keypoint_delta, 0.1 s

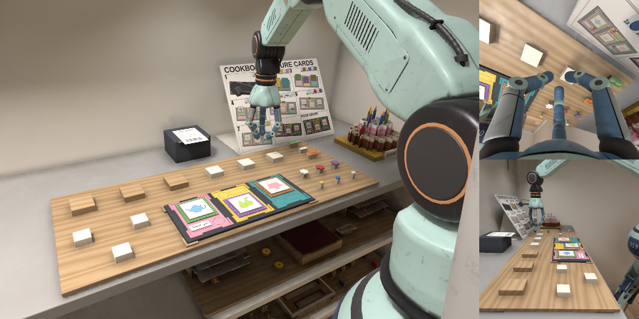R 78 357 913, 0 100 -1, 86 0 51, 21, tips 0 -19 147, 16 10 146, -16 9 147. Base. Camera 460, 1 44 90, 100 -2 0

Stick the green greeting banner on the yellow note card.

R518508539497500501505500504i500500500m500500500 B500500500
